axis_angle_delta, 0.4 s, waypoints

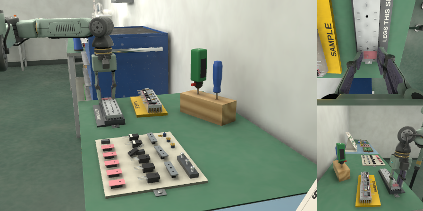R 555 226 812, 0 0 -100, -100 -3 0, 38. Base. Camera 499 -941 1130, 20 93 -30, 98 -22 -1

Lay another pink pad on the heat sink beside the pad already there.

position: -0.1 -1.7 2.1; gripper: 4.1
